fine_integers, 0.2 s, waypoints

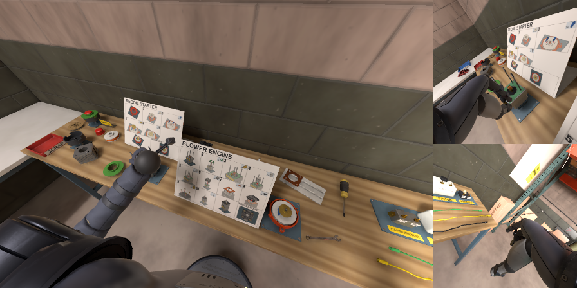R 69 -768 1056, 17 -29 -94, 47 -81 34, 62, tips 15 -6 124, 15 99 125, 6 44 74, -10 40 66, -22 40 59. L 418 402 1038, 24 11 -97, -36 -91 -19, 3, tips 15 -36 125, 23 -51 125, 7 -59 126, -10 -41 61, -21 -40 55. Base. Camera 127 22 1557, 66 19 -72, 27 -96 0
6917,-76837,105614,27085,7285,1219,6200,1474,-550,12432,1513,9931,12535,613,4370,7415,-987,4046,6578,-2175,3950,5925,41775,40195,103832,-29168,5755,-3197,326,1496,-3640,12483,2330,-5068,12513,667,-5865,12602,-1008,-4111,6052,-2111,-4036,5488,0,0,0

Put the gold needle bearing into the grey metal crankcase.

6867,-76793,105558,27059,7343,1199,6236,1437,-537,12435,1510,9947,12541,614,4371,7426,-991,4039,6557,-2157,3952,5933,46196,47247,108864,-29015,4871,-2868,0,1387,-4108,12356,2327,-5064,12513,593,-5340,12434,-1008,-4111,6151,-2090,-4007,5426,-2,1,-7
